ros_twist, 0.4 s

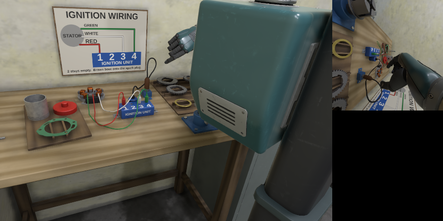R 478 -157 178, 62 34 -70, -49 87 0, 30, tips 15 16 125, 15 77 126, 6 44 74, -10 40 66, -21 39 60. Base. Camera -172 406 427, 66 -57 -48, -62 -78 8

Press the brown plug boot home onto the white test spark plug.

finished: true
